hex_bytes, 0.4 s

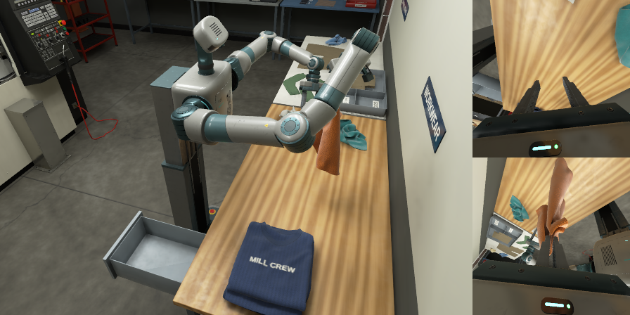R 360 550 1088, -7 83 56, -97 9 -24, 8. L 374 898 1468, -12 89 -44, 96 22 19, 60. Base. Camera 1941, -1 63 77, 100 2 0

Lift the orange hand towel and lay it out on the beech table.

86E83D87C6B38B35F6F746A27E07AD90664C9B5876800800800
